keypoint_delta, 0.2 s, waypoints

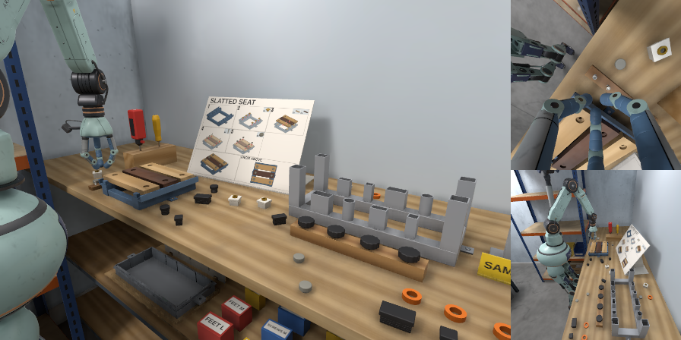R -493 273 942, -1 100 -4, 49 4 87, 15, tips 0 -15 146, 14 8 146, -14 8 146. Base. Camera 354, 0 30 95, 100 2 0

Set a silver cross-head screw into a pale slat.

R473524493500501502503500511t500499501i500500501m500500501 B500500500
